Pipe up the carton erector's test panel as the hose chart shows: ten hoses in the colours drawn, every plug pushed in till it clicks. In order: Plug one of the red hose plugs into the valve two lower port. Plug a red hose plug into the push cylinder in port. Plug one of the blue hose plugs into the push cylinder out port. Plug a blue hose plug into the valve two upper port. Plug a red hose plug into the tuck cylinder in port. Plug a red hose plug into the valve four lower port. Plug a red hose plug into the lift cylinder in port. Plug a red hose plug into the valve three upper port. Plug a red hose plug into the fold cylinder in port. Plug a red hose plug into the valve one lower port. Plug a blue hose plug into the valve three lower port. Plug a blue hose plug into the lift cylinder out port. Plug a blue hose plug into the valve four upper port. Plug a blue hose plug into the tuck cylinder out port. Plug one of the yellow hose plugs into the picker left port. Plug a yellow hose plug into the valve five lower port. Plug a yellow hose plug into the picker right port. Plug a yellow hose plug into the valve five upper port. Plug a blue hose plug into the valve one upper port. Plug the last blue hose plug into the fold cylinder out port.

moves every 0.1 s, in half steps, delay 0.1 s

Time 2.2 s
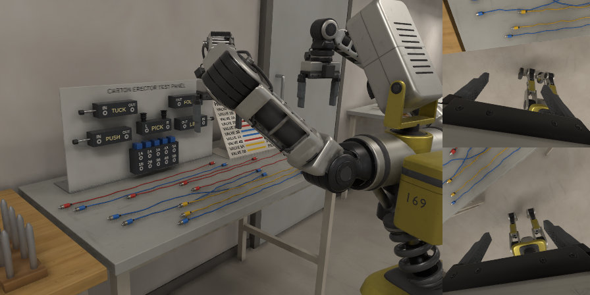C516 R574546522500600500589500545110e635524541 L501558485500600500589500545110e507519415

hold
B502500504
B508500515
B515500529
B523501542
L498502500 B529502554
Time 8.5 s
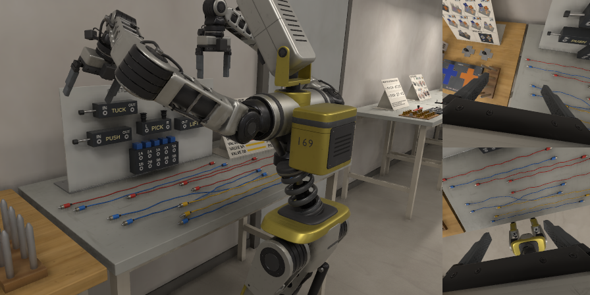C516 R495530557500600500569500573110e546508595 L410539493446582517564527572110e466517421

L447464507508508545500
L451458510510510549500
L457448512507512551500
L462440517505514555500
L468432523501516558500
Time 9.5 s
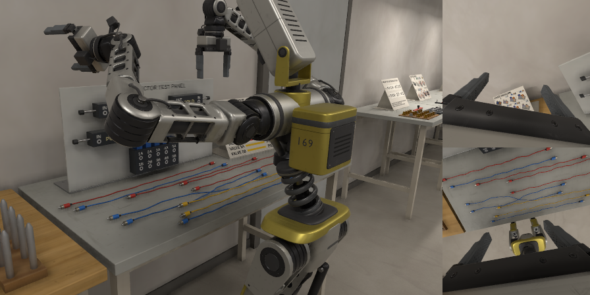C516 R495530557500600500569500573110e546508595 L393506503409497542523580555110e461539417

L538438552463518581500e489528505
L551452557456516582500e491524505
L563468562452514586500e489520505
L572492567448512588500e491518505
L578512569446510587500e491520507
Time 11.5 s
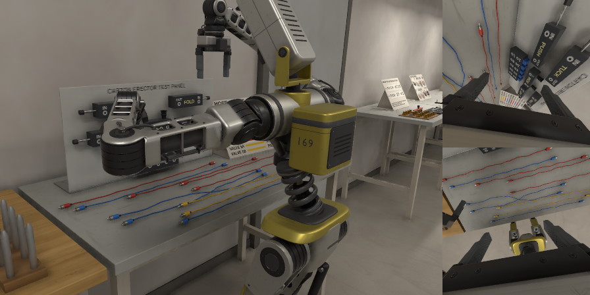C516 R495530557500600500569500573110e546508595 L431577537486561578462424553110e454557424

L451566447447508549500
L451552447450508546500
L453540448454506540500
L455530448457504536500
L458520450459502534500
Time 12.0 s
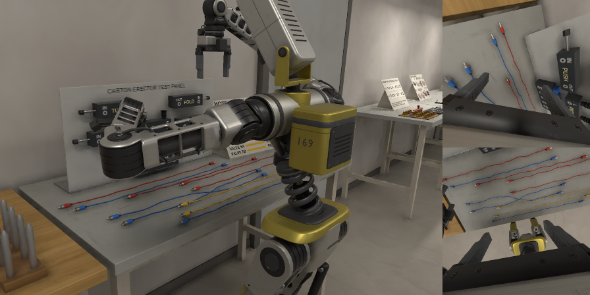C516 R495530557500600500569500573110e546508595 L418592522459579545496449586110e453559427

L462512452461502531500
L468508457466500525500
L471504461470500523500
L475498466472500520500
L479496470476498516500
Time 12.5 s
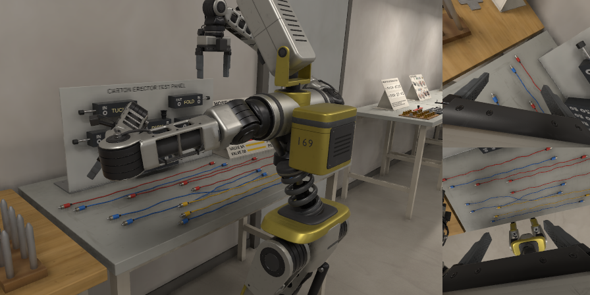C516 R495530557500600500569500573110e546508595 L408595510439577519506481598110e452561428

L482496474481498514500
L488496479483498513500
L491496483487498509500
L493498489491500505500
L495498493494500503500
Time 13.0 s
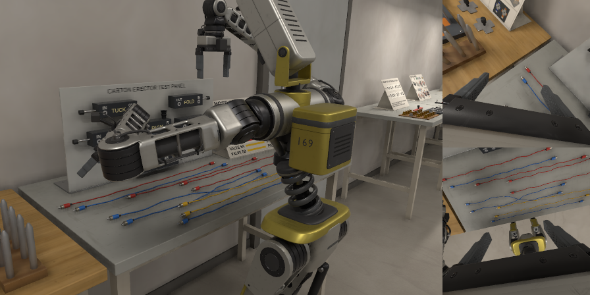C516 R495530557500600500569500573110e546508595 L404593504430572506506498600110e451562429

hold
hold
R498524522504508504460e523496516 L494506503500496500460
R498550546507518507460e543490530 L487514509500492500460
R498564564511526509460e555486531 L483520514500488500460
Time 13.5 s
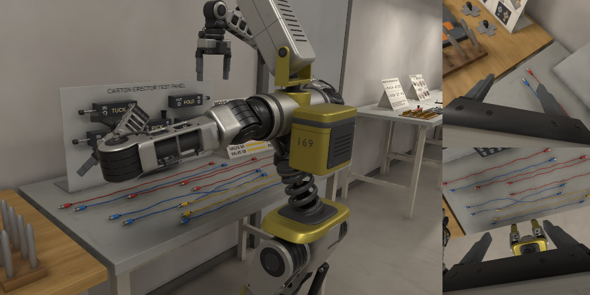C516 R494534560498600503572500569093e548508597 L403594503430571503504500600074e451563430

R498570570513530511460e554492529 L479522514500486502460
R497574572515532511460e541508530 L477526514500484502465
R497574572515532509488e527518531 L476526516500482500500
R497574572515530507500e520522528 L476526518500482500500
R497574572517530508500e514522523 L476526516500484500500
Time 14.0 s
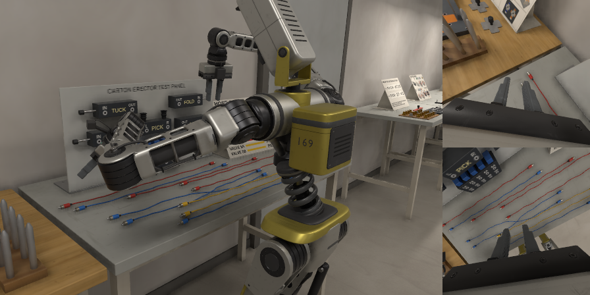C516 R493554580492598517589500546027e560508605 L397601508430571492489500599027e448571440

R498574570517532508500e508524519 L479526514500484500500
R498574570518532506500e502528518 L478526516500482500500e490510541
R497576572518532506500e494534520 L476526518500482500500e486500541
R499574572518532504500 L476526516500482502500e488496539
R500574570518530502500 L476526516500484502500e490498539
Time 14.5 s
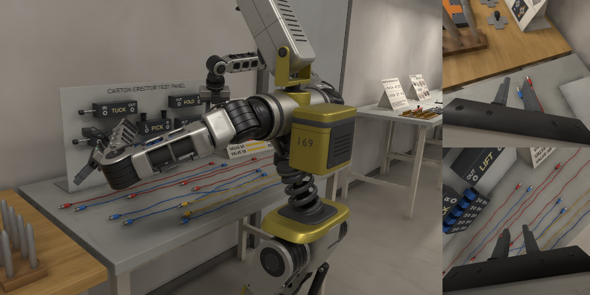C516 R493575600494593536599500516027e561516611 L390608512432571480472500596027e445575452

R498574570518530502500 L476524516500484500500e490496541
R498574570518532500500 L476526516500484500500e492496541
R498574570520532500500 L476526516500482500500e494496546
R498574568520530500500 L476526516500482500500e494492548
R500576570518530498500 L478526516500484500500e496492548
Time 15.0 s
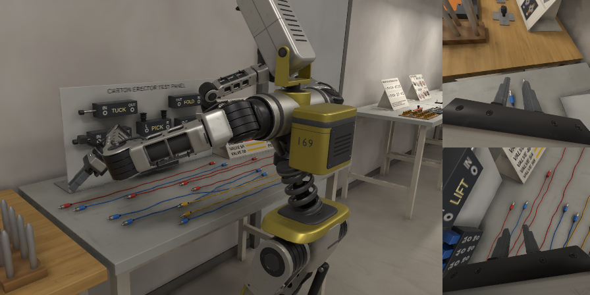C516 R492595620508585552599500486027e554525612 L383615516436570469457500590027e442574464

R500576570516532495500 L478524518502484500500e497492550
R498574568517532493500 L476526518502484500500e499492554
R498574568519530494500 L476526516500484500500e501490556
R496572568517530493500 L479524514500486500500e503492553
R497562560512524495500e462586472 L483518513500492500500e507496539
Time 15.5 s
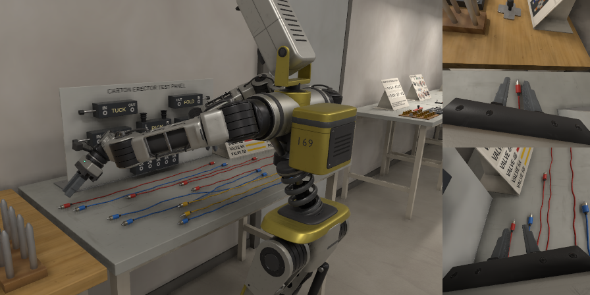C516 R492616639529575560590500457027e542541608 L377623521442570459443500582027e442572479

R498550546508514497500e474576474 L487512509500496500500e506498527
R500528524504506498500 L493506505e505498512
R499508506 Le502498502
R498500500500500500500
hold
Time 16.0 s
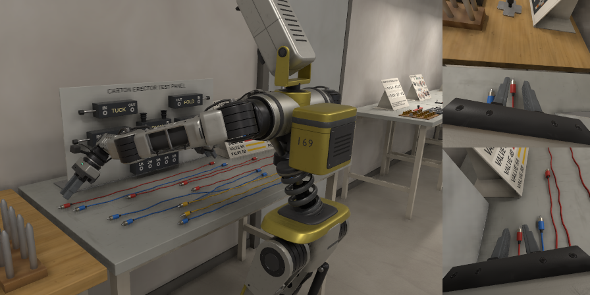C516 R492625647537571560585500448027e536556603 L374625523443571458440500580027e443571486

hold
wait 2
L500500498
hold
hold
L502500500
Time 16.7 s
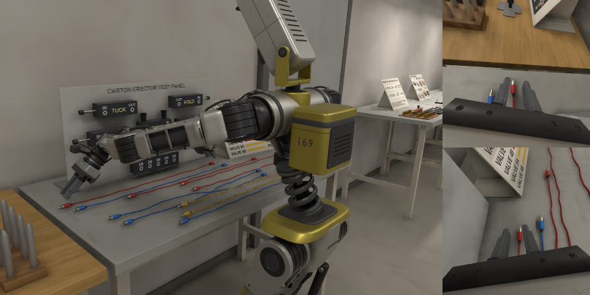C516 R491625647537571560585500448027e536557603 L374625522443571458440500580027e443571486

hold
hold
R502520500 L500520500500504500500
R502540500 L502538500500508500500
R500544498 L502540500
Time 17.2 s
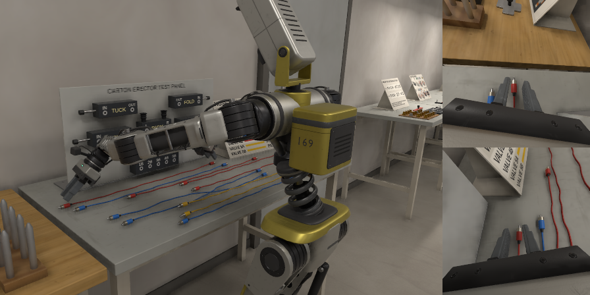C516 R492628647537571560585500448027e536558602 L375628522442571459442500581027e443572485

R498534498 L500530500e503502506
R500518500 L500518500e502496504
Le500496502
hold
hold
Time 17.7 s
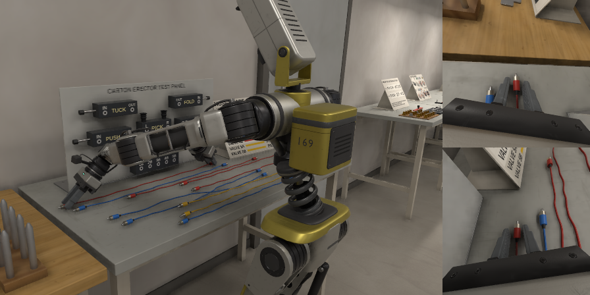C516 R492633647537571560585500448027e534563600 L375633522442571460443500582027e444573486

hold
hold
R500504500500498500473 L500500502500500500473
hold
hold
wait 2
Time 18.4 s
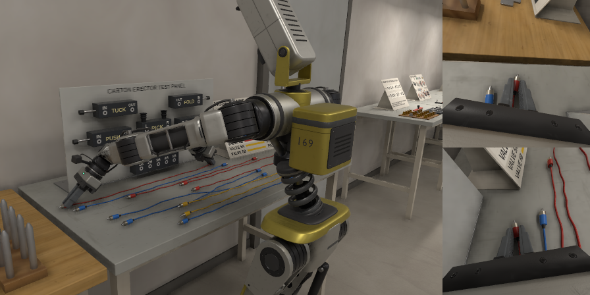C516 R491633647537570561586500448013e535563600 L375633523442571460443500582012e443573486

hold
R499480488498494500500 L510476499500508500500
R499454472498484500500 L522454498500518500500
R492440457500474502500 L528446501500526500500
R481450448500468502500 L530450505500532500500
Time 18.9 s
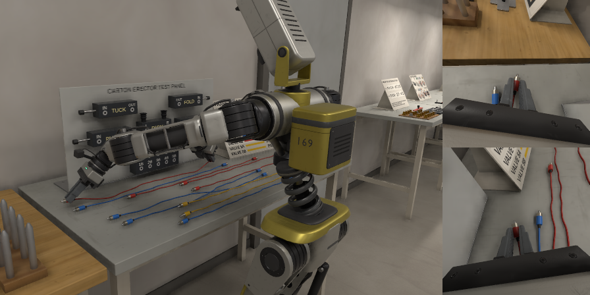C516 R491627643531571563590500456013e537557604 L378627523438570466451500587012e441571480

R469464443500466500500 L529452511500534500500
R461478438498466498500 L529456515500534500500
R455488438498464500500e483474484 L530458519500536498500
R451494439498464500500e480478480 L532460521498536498500
R451496437500464500500e480488480 L534460523500536500500
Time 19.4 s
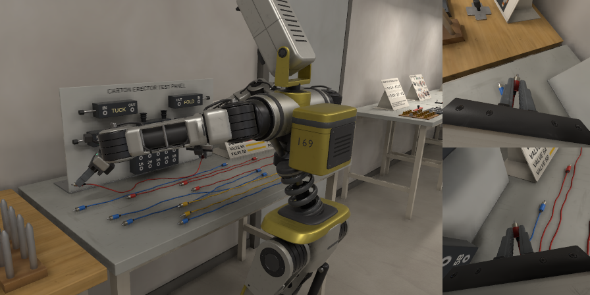C516 R481620626508571570599500488013e538546605 L387614526430571488483500599012e439564464

R451498437500464500500e484494482 L536462527500536500500
R451498439498464500500e486490483 L534464527500534500500
R449498437498464502500 L534462527500534500500
R451498437498464502500 L536464527500536500500
R451498437498462500500 L534464527500536500500
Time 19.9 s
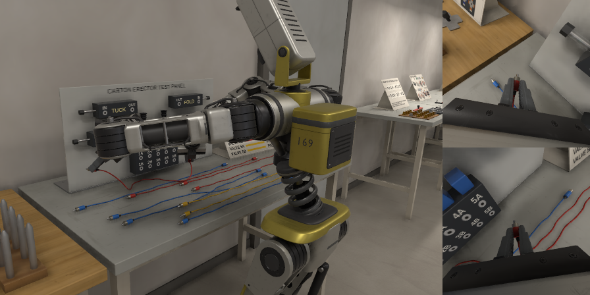C516 R467619609484572567597500523013e533544600 L397603534430570512517500599012e440559456

R451496439500464500500e484492478 L534462529500536500500
R449498437500464500500 L534462529500536498500
R445500441500464500500 L527464533500536498500
R442504451498464500500 L520466540500536500500
R434512472498464500500 L506470547500534500500
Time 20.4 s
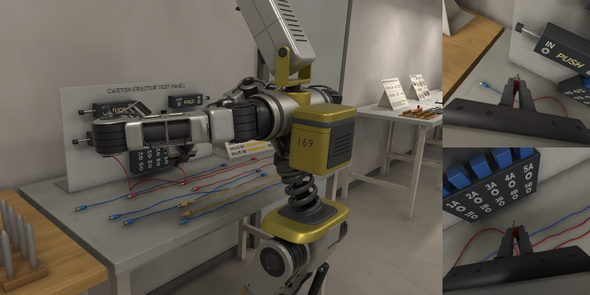C516 R453619592462573558584500555013e528544594 L405593542439571535550500587012e440555451

R430520494500466500500e487522483 L492476549500532498500
R438524516500476500500e491526487 L475484550500526500500
R453520530500486502500e495534493 L466494543500516500500
R476512524500494502500e500522500 L478500526
R493506509e504508502 L491500507
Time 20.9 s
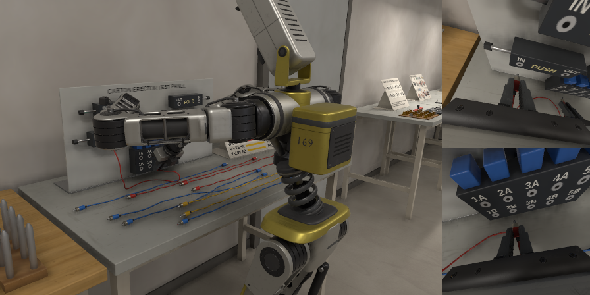C516 R438624593450573547569500572013e525551590 L400589555449571548568500573012e439553457

R500500502500500500500
L500498498
hold
hold
hold
R491500509 L491498509504502502500
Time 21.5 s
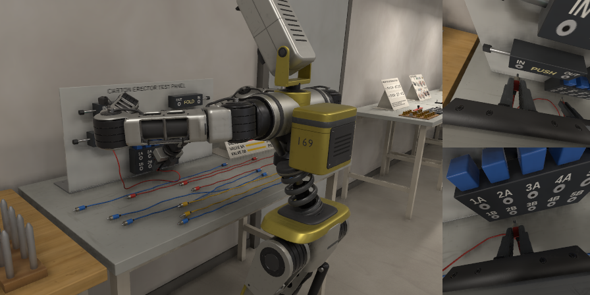C516 R437624594450573547569500573013e525552590 L400589555448571548568500573012e439553458

R482500518500502500500 L482496518506504505500
R480500520 L480498520504504504500
R480500518 L480500518
R482500518 L482500518
R478500522 L480500522
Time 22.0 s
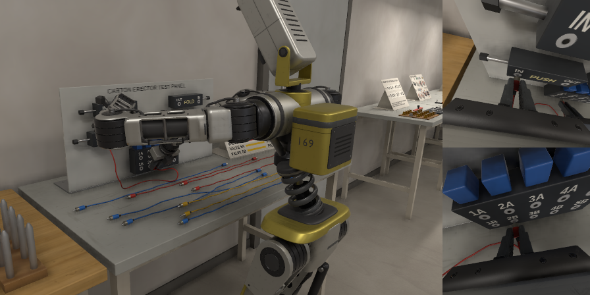C516 R433624597451573547569500572013e524555588 L396588559448569550570500572012e439554460

R480500520 L480500520
hold
hold
R497502506 L498500504
R506502499 L504500496
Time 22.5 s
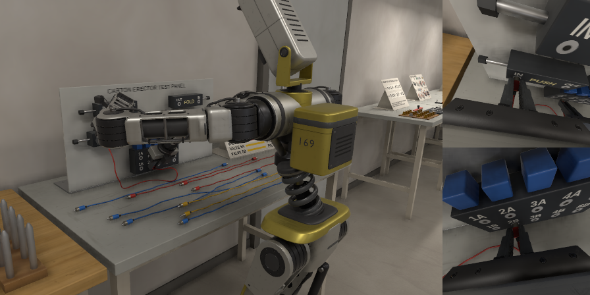C516 R432624599451574547569500572013e524556586 L395588560448570550570500572012e438554463

R506500497 L507500495
R506500497
hold
hold
R506500497500500498511 L506500497498500500511
hold
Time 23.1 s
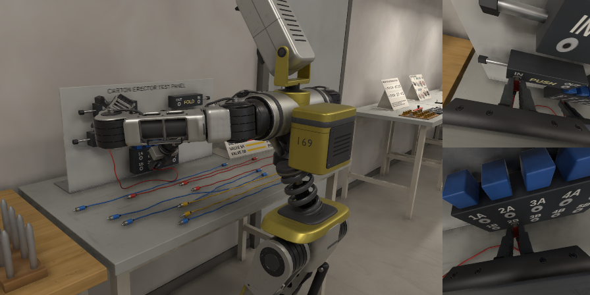C516 R432624599450572547569500573013e524555588 L395588560447568551570500571012e438554461

L504498496
R500500502500502500500
hold
R500500500
hold
hold
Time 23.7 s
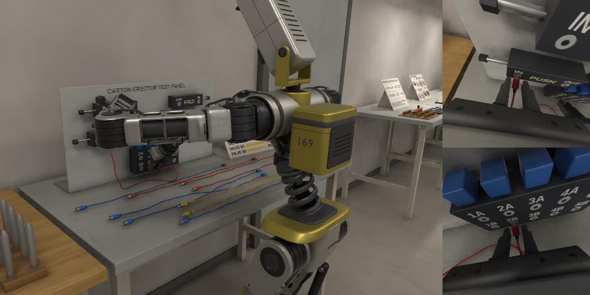C516 R433624598451573548569500572024e524555588 L396588559448568551570501571023e439554460

hold
R522490480 L520480482500500500504
R546480462500502500500e514458525 L538462461500496500500
R565476470500514500500e514454523 L545460446500484500500e504488476
R574480487500526500500 L541472441500472498500e507490468
R570488508500532500500e505478511 L531492441500466498500e506490474
